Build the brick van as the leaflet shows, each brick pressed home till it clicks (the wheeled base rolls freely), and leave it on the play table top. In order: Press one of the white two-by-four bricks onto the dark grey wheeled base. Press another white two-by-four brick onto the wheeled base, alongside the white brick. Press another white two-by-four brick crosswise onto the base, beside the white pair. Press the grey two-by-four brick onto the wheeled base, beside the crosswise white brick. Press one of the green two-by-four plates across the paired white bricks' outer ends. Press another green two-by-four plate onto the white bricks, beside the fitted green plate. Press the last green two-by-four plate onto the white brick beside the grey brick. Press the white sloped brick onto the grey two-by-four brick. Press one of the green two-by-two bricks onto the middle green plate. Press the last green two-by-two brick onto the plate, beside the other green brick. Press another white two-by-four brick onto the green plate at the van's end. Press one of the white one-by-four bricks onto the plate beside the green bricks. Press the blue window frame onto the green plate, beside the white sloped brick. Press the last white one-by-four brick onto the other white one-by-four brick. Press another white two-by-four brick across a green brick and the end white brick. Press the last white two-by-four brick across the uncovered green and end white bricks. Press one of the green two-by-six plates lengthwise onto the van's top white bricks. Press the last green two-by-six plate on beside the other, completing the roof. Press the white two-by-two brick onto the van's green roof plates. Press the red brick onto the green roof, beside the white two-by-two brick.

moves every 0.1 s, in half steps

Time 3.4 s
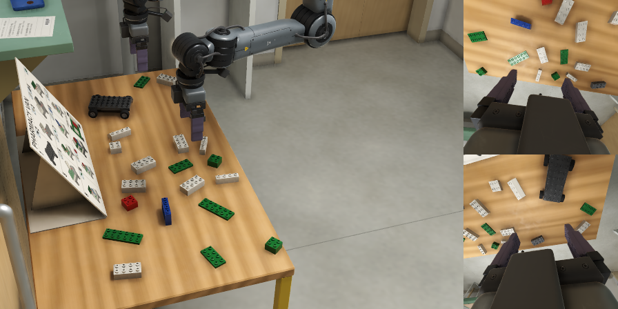C538 R441748668500600500469500595094e505693732 L483747584500600500469500595094e560697633

hold
B500503501
B500511504
B500521508
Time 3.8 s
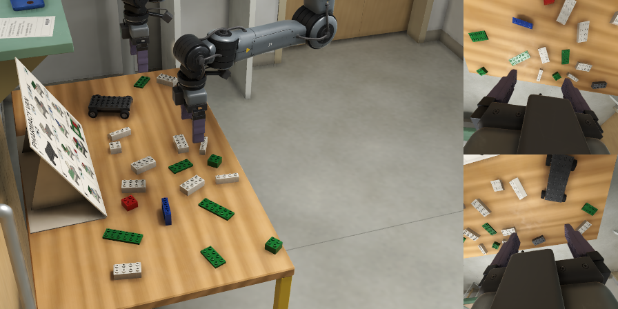C538 R442748665500600500468500595094e505693730 L485747582500600500468500595094e561697631

B500531511
B501541515
B501549518
B502556520
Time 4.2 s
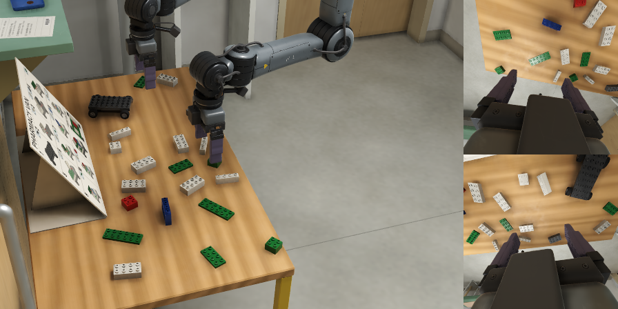C538 R450748640500600500464500593094e509693711 L497747559500600500464500593094e569697615

B503560521
B504563523
B505565524
B506565524
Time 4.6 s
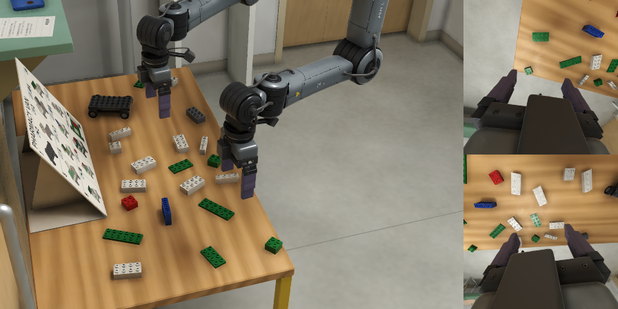C538 R462748605500600500457500590094e516693681 L514747528500600500457500590094e582697589

B506563523
B506559521
B506554519
B505548517
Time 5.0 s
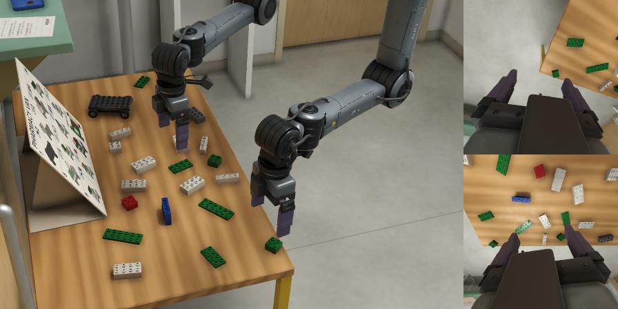C538 R472748577500600500452500588094e523693652 L529747503500600500452500588094e595697565

B504540515
B503530512
B502520508
B501510503
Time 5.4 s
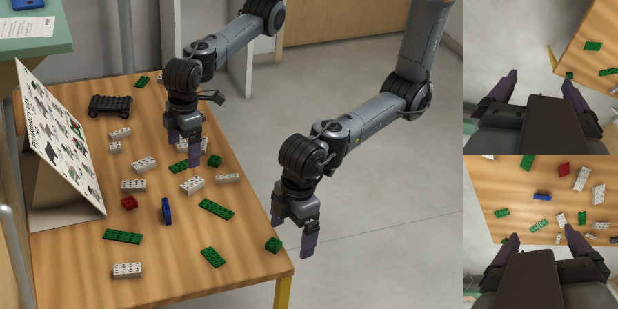C538 R480748559500600500449500586094e528693637 L540746487500600500449500586094e603697553

hold
hold
hold
hold
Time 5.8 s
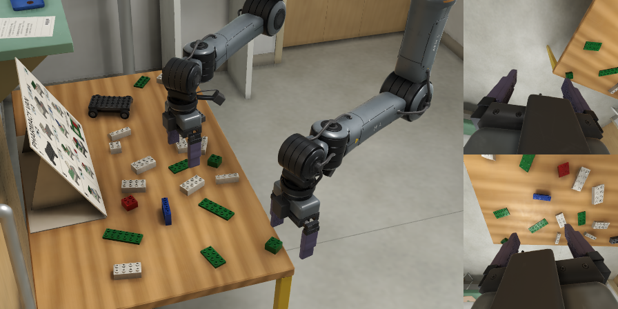C538 R480748560500600500449500586094e528693637 L539747488500600500449500586094e603697552

hold
hold
hold
R497504505500504500500 L496502501
R492508512500510500491 L487506505
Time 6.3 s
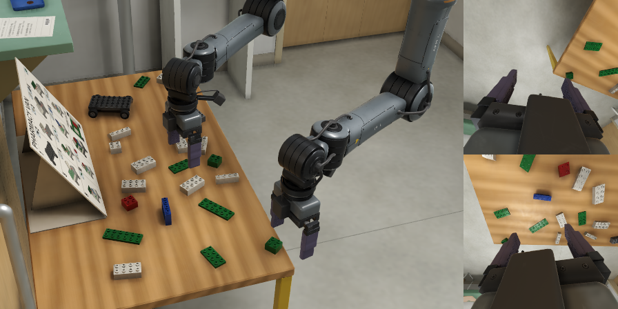C538 R480749560500600500450500586094e528693637 L539747488500600500449500586094e603697552

R482512529500524500500 L468508511
R469516546500540500500 L446510516
R457520563500556500500 L427514522
R449522573500566500500 L414516527
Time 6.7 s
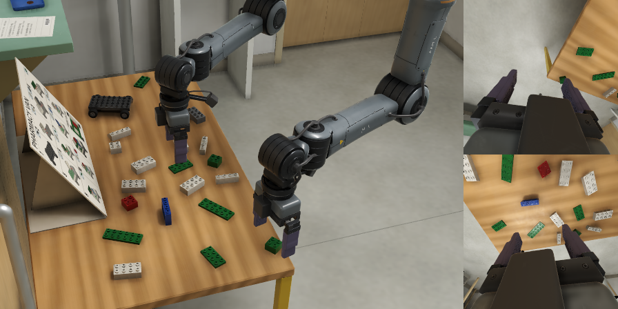C538 R473752569500600500477500597085e529694641 L528749491500600500449500586094e599697548

R446526580500570500500 L408516529
R446526580500570502500 L408514529
R446526580500570502500 L412514528
R446526580500570500500 L418514526
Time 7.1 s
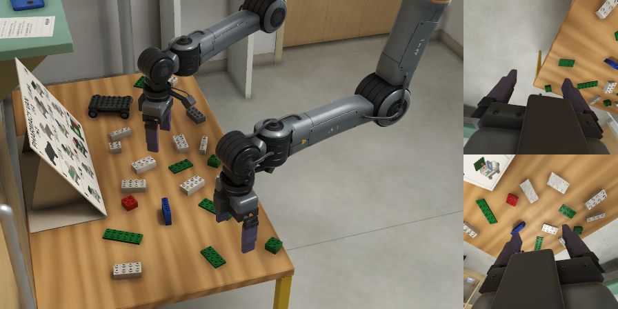C538 R461758587500600500531500595085e529695647 L508753497500600500449500586094e586694543

R449524577500568500500 L431512521
R452522572500562500500 L450508513
R462518558502550500500 L471506508
R472514541502538500500 L487502505
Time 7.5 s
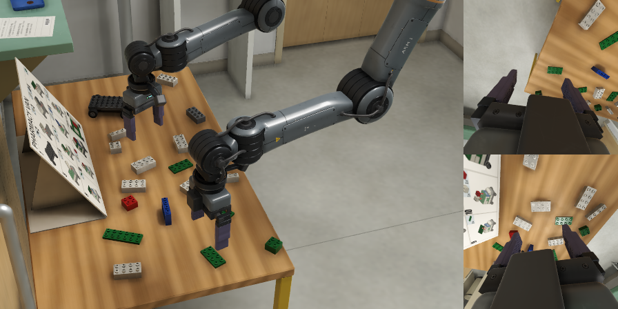C538 R451763603501600500571500571085e528695648 L496755501500600500449500586094e577691541

R483508524500524502500
R492504512500510502500 L500500500
hold
R498500500500500500500
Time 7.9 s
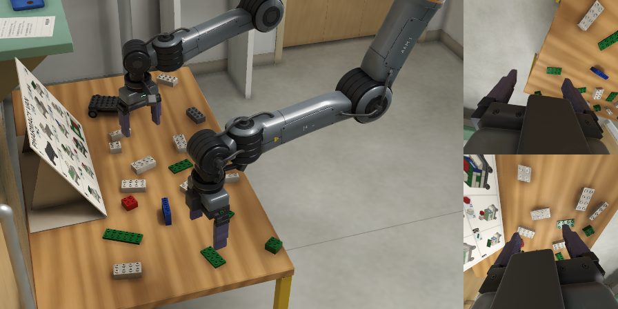C538 R448764606500600500578500562085e527695648 L496755501500600500449500586094e577691541

hold
hold
hold
R502508500e500508502 L500508500e500508500
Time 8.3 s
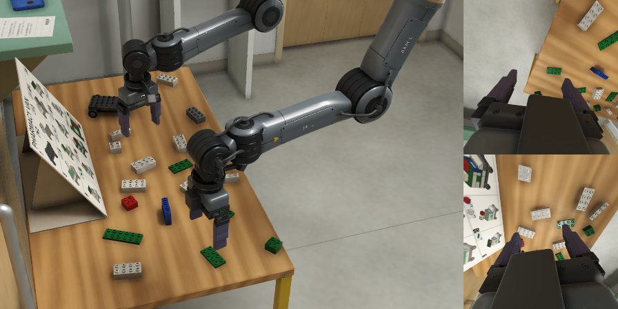C538 R448764606500600500578500562085e527695647 L496755501500600500449500586094e577691541

R500522500e500524502 L500522500e500522500
R500538502e500536500 L500538500e500536500
R500548500e500540498 L500548500e500540500
R500550498e500540498 L500550500e498540500
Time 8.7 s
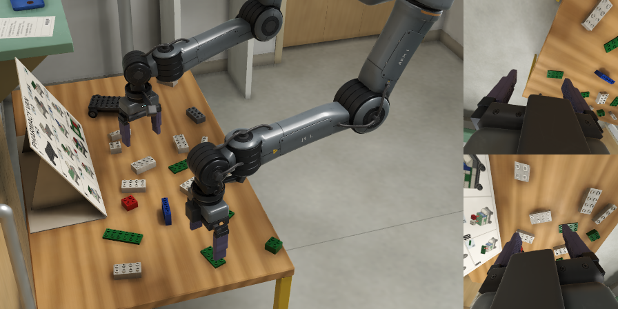C538 R448774606500600500578500562085e527702647 L496764501500600500449500586094e577698541

R500542500e500540500 L500542500e500540500
R500540500e500540500 L498540500e500540500
R500538500e500540500 L500538500e500540500
R500540500e500540500 L500540500e500540500
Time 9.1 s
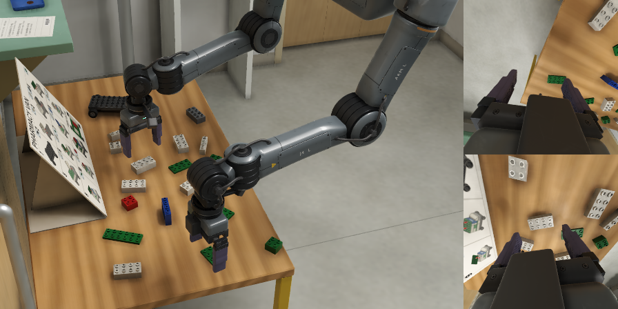C538 R448782606500600500578500562085e527711647 L496772501500600500449500586094e577707541

R500538500e500540500 L500540500e500540500
R500538500e500540500 L500538500e500540500
R500530498e500540502 L500528500e502540500
R500514500e501528504 L500514500e502528500
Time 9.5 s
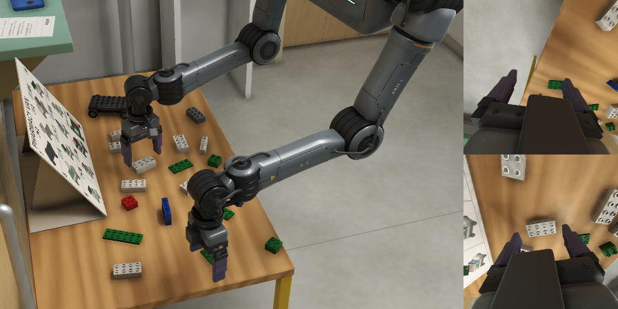C538 R448790606500600500578500562085e527720647 L496781501500600500449500586094e577716541

hold
R500500500
hold
hold
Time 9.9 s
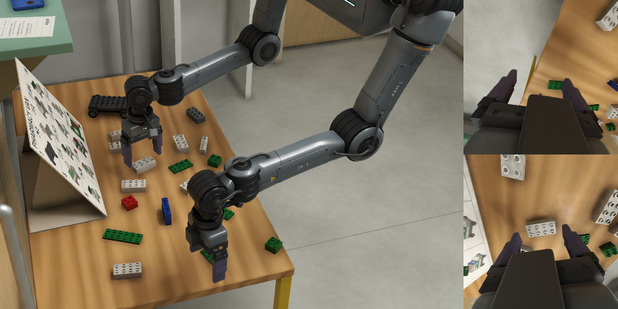C538 R448790606500600500578500562085e527721648 L496781501500600500449500586094e577717541

R500512500
R500522500
R500526500
R500528500
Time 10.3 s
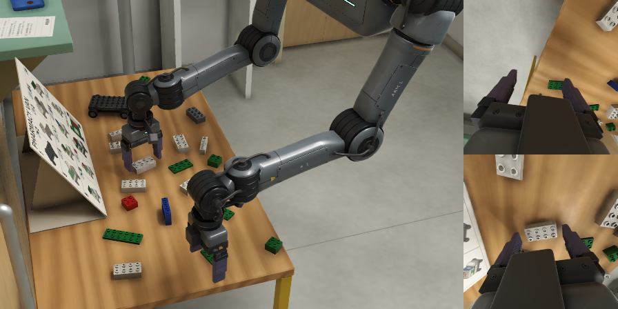C538 R448795606500600500578500562085e527721647 L496781501500600500449500586094e577717541

R500522500
R500512500500500500465
hold
R500502500
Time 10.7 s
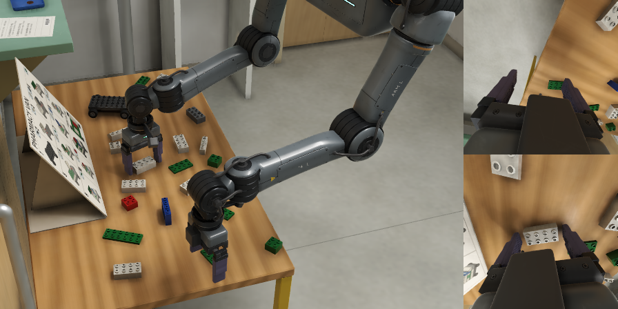C538 R448797606500600500578500562085e526720646 L496781501500600500449500586094e577717541

hold
hold
hold
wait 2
R500498502
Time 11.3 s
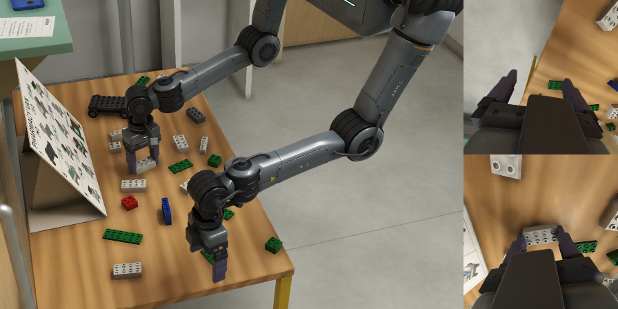C538 R448797606500600500578500562062e526720646 L496781501500600500449500586094e577717541

R497484507500502500500
R491470516500504500500
R476464538500512500500
R461462564500520500500
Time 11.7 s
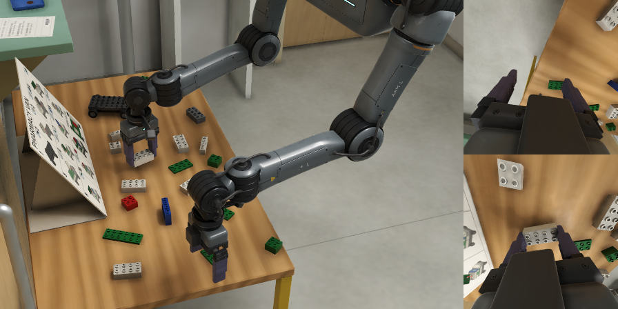C538 R447793609500600500580500560062e526721648 L496781501500600500449500586094e577717541

R446466588500526500500
R437474602500530500500
R434480607500532500500
R432486609502532500500
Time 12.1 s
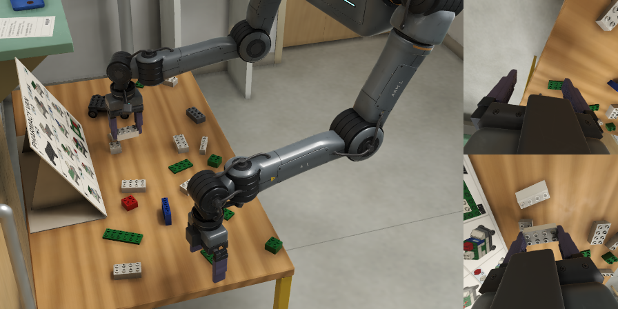C538 R435786629500600499591500542062e520720651 L496781501500600500449500586094e577717541

R433492611502532500500
R433494611500532500500
R436498606500532500500
R440502599502530502500
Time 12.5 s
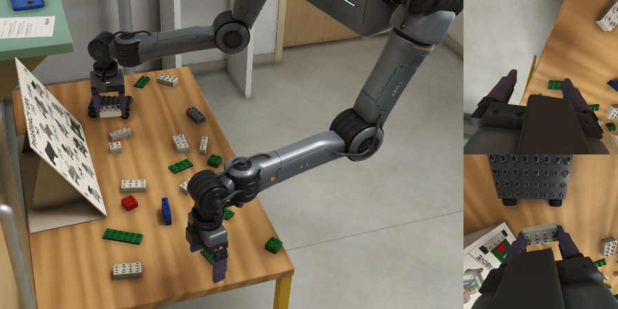C538 R420784653501600499598500518062e506715655 L496781501500600500449500586094e577717541

R449502583502526502500
R459504566500520502500
R473504545500512500500
R485504526500508500500
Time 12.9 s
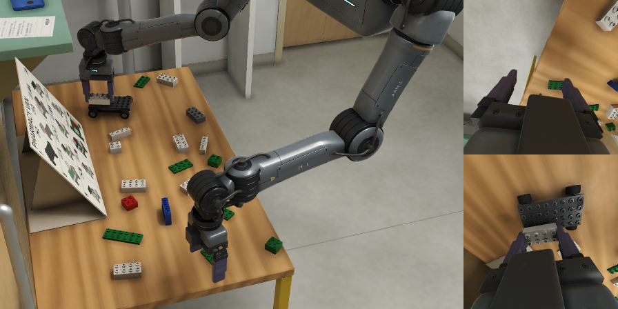C538 R409785671500600500600500500062e494708659 L496781501500600500449500586094e577717541

R492502512
hold
R500502500
hold
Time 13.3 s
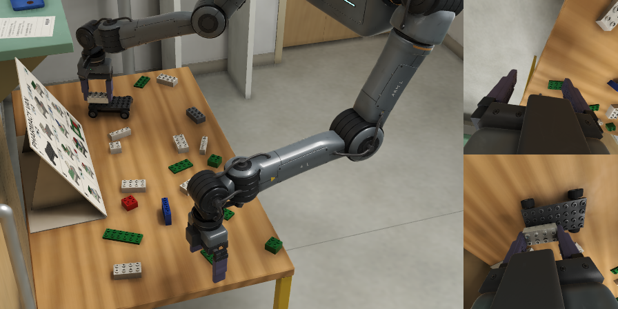C538 R408785673500600500600500498062e493707660 L496781501500600500449500586094e577717541

hold
hold
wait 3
R500502500
R500504500
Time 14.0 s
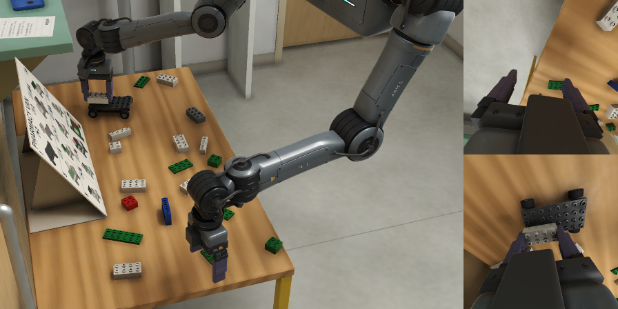C538 R408786673500600500600500498062e493707660 L496781501500600500449500586094e577717541

R500508500
R500510500
R500512498
R500512498
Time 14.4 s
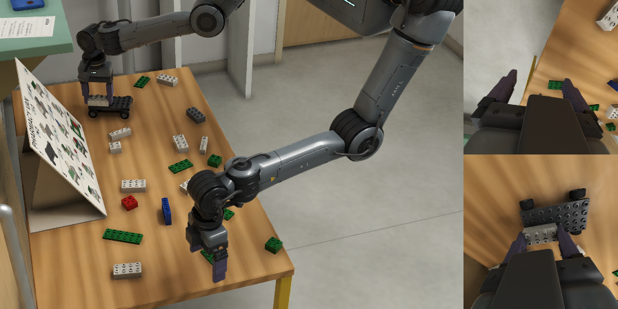C538 R407788673500600500600500498062e492706660 L496781501500600500449500586094e577717541

R502514500
R510520500
R518530498
R524540499
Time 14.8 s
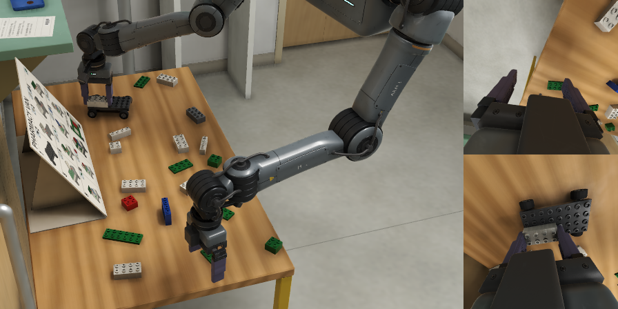C538 R407789673499600500600501498062e492706660 L495781501500600500449500586094e577717541

R522538497
hold
hold
R526536498
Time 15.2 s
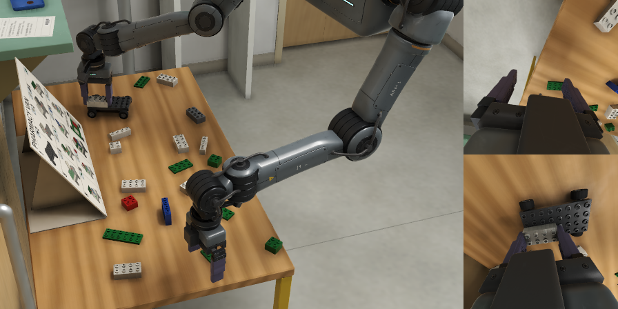C538 R407789673499600500600501498062e492706659 L495781501500600500449500586094e577717541

hold
hold
hold
hold
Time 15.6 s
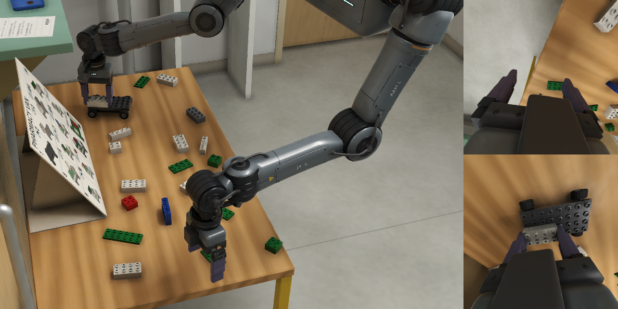C538 R407789673499600499600501498062e492707659 L495781501500600500449500586094e577717541

R512520499
R504506499502500498511
R500502500
hold
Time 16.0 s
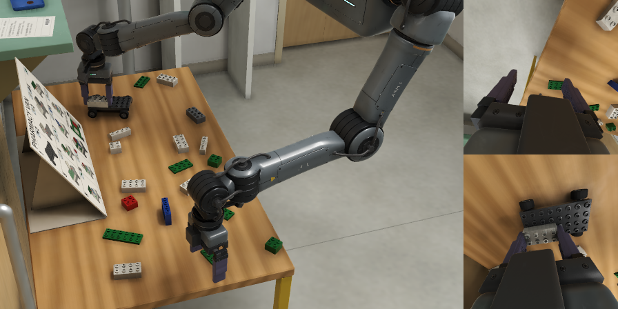C538 R407789673500600500600500498062e491706660 L496781501500600500449500586094e577717541

hold
hold
hold
R500498500
R500490500
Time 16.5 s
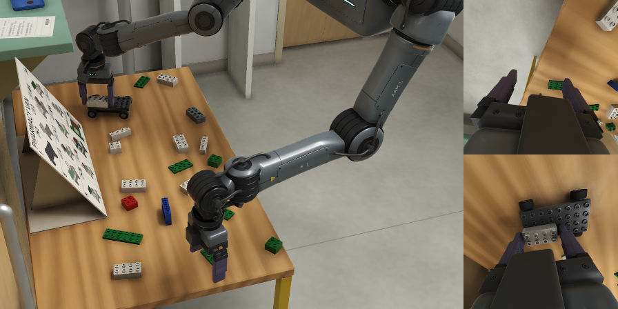C538 R407789673500600500600500498073e491705660 L496781501500600500449500586094e577717541

R502480500
R505470497500496500500
R514468491500488500511
R538474477500468500500
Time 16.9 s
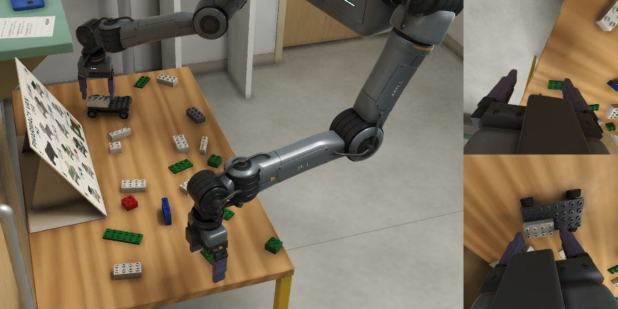C538 R408783672500600500600500502073e495708660 L496781501500600500449500586094e577717541

R565484461500448500500
R590494445500430498500
R603500436500416498500
R608506433500408500500
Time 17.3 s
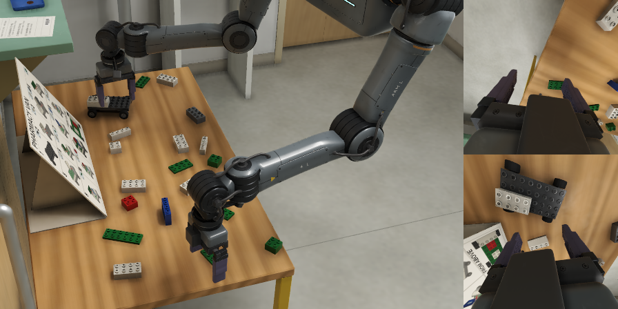C538 R423780663500600500590500543084e516719660 L496781501500600500449500586094e577717541

R610512433500408500500
R612518432500408498500
R608520433500410498500
R604520434500412498500
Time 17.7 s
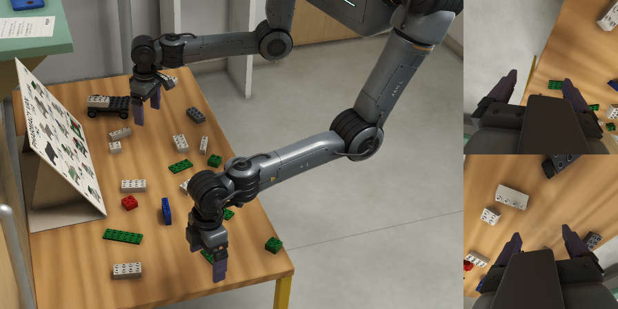C538 R451784646500600501533499594084e540723660 L496781501500600500449500586094e577717541

R599520439498416498500
R585520448498430498500
R567520459500446500500
R543518472500462500500
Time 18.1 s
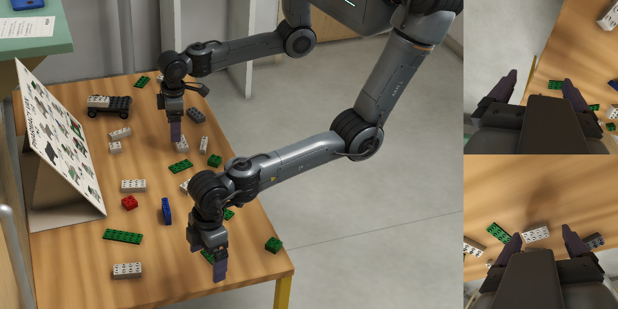C538 R470788635500600500479500598084e554723665 L496781501500600500449500586094e577717541

R525514484500478500500
R513510493500490498500
hold
R500502498498500500500
